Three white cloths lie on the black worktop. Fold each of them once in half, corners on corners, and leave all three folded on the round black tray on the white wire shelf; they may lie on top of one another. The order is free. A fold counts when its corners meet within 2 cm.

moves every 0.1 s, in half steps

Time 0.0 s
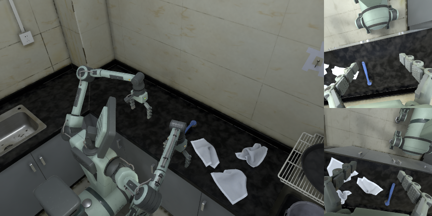C543 R512767448500600500424500565116e481720370 L464756523500600500424500565116e386709555

hold
R500496500 L500496500
R500484500e500484500 L500484500e500484500
R500470500e500468500 L500470500e500468500
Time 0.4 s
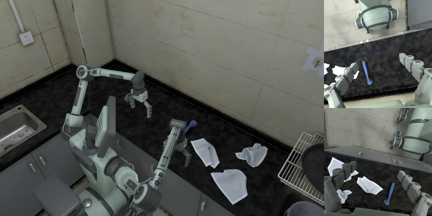C543 R512764448500600500424500565116e481719370 L464753523500600500424500565116e386708555

R500458500e500458500 L500458500e500458500
R500450500e499456502 L500450500e501458498
R500450500e499456502 L500450500e501458498
R500456500e500458500 L500456500e500458500
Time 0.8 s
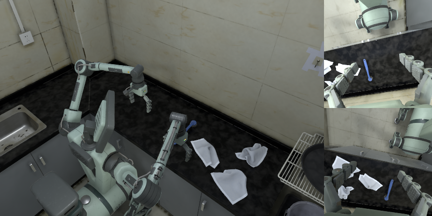C543 R512753448500600500424500565116e480709370 L464743523500600500424500565116e386698555

R500460500e500458500 L500460500e500458500
R500458500e500458500 L500458500e500458500
R500458500e500460500 L500458500e500458500
R500462500e500460500 L500462500e500460500
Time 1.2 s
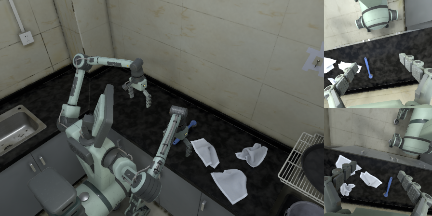C543 R512744448500600500424500565116e481700370 L464734523500600500424500565116e386689555

R500464500e500462500 L500464500e500460500
R500466500e501464498 L500466500e499462502
R500476500e502468497 L500474500e500466504
R500490500 Le501482503
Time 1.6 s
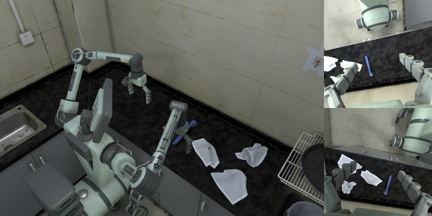C543 R512738448500600500424500565116e481692370 L464727523500600500424500565116e386681555

hold
hold
hold
hold
hold
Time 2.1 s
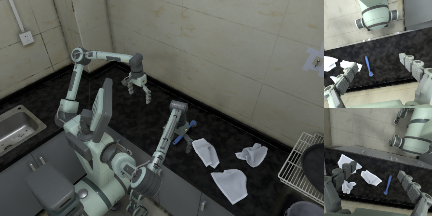C543 R512738448500600500424500565116e481691370 L464728523500600500424500565116e386680555

R503500499
R510498499504498498500
R520496498509496496500e500512488
R531496496512496496500e499516486
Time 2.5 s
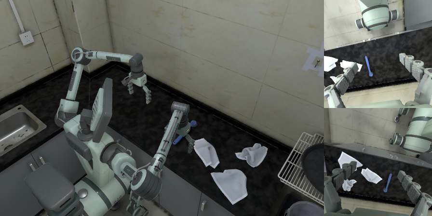C543 R515737447502600505423498563116e481693368 L464727523500600500424500565116e386680555

R542496493514494492500e502524482
R554496493516492489500e503530480 L500500500
R562494491519490488500e505536477
R571494487521488485500e507544476
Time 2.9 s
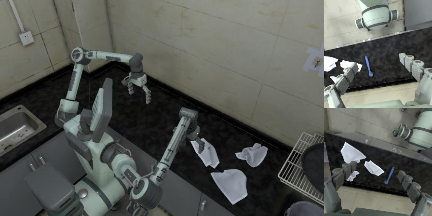C543 R528736445508598519418496558116e482699364 L464728523500600500424500565116e386680555

R581498482520488482500e509548475
R591500478520486479500e512552477
R598504478520484475500
R602508476518484471500
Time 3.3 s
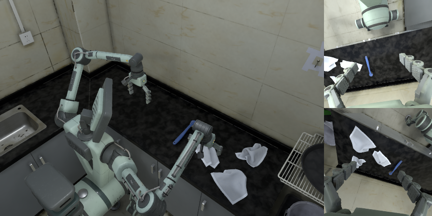C543 R548737441521591536412501547116e485712359 L464727523500600500424500565116e386680555

R607514474514484469500e522564488
R612520475509482466500e528566493
R615524477506480464500e530568497
R616528480501480461500e533566504
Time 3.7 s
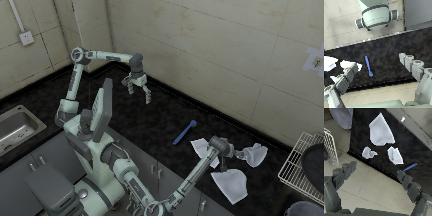C543 R573741435536581546408521534116e491726357 L464727523500600500424500565116e386680555

R616532487495480459500e540558515
R614532495488478458500e541554521
R609530502484478457500e544544527
R607526505478478456500e544538532 Le501498498
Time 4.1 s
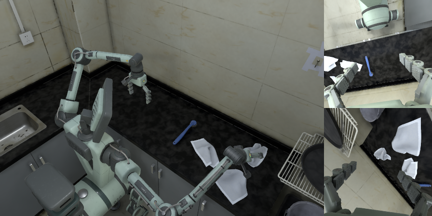C543 R597748435551572547415551515116e500738362 L464727523500600500424500565116e386680555

R607522509470476453500e545530534
R606518511462474451500e544520539
R605516506452474449500e544514543 Le501502498
R600512501442474450500
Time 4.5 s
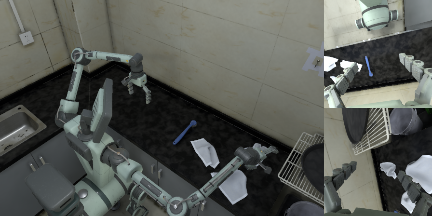C543 R621752436567564538439576478116e510743371 L464727523500600500424500565116e386680555

R590504494435474453500
R581504486432476458500
R573496481431478463500e526492537
R566490477431480467500e521480531 Le501496503
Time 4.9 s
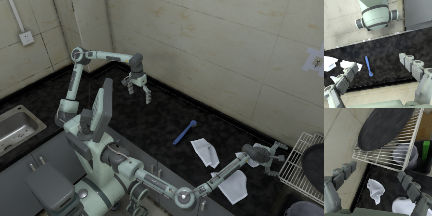C543 R638753434579558521470567432116e517742380 L464727523500600500424500565116e386680555

R557484476433482471500e515480528
R556474471429482470500e515480528
R546474474439484477500e511480523
R535476477448488482500e510486518
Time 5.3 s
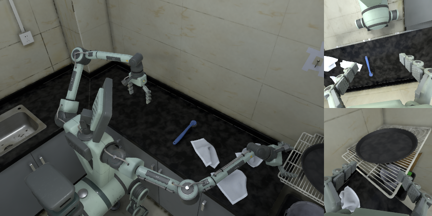C543 R649748428587549507490531405116e521738386 L464728523500600500424500565116e386680555

R527474479453492485500e507488516
R522478483461494488500e506488513
R517478487470494491500e504490509
R511486490478496494500e503492507
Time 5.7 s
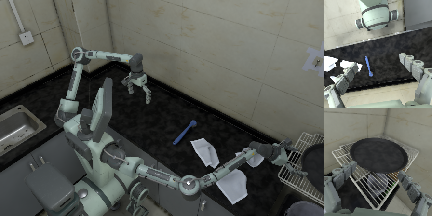C543 R653743425591542499497504400116e522735389 L464727523500600500424500565116e386680555

R507490493486498496500
hold
hold
hold
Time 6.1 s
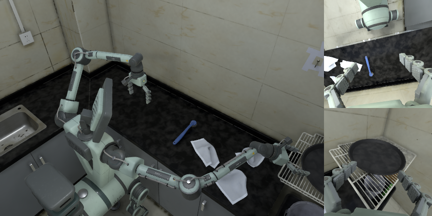C543 R654742424591541498497500400116e523734390 L464727523500600500424500565116e386680555

R513514498501500503475
R525526497500500507460
R530534497500502512460
R532532498500502512460
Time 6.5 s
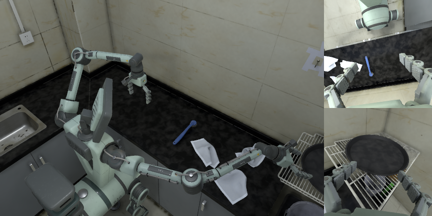C543 R659748424588547497497500400113e525733395 L464727523500600500424500565116e386680555

R530532497500500512500
R528532496501500510460
R520530498500500507460
R512526500500500504460
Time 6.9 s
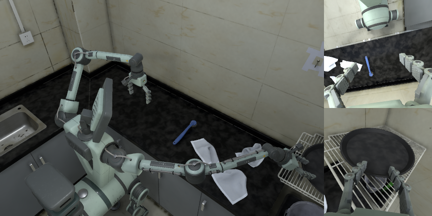C543 R664755423585553497497500400061e529732407 L464728523500600500424500565116e386680555

R506524499500500500462
R500522500
R482514506
R462504519
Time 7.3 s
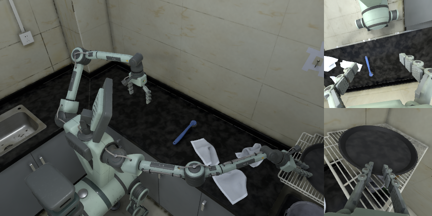C543 R662758424585552497497500400030e529734405 L464727523500600500424500565116e386680555

R447502526
R441502527
R438502528
R438502528
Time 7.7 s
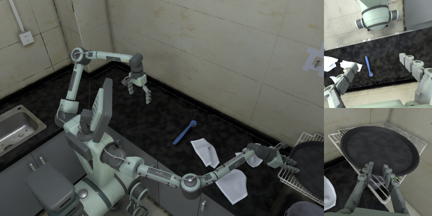C543 R649758430586552497497500400030e524736392 L464727523500600500424500565116e386680555

R440502529
R440502529
R438502528
R440502529
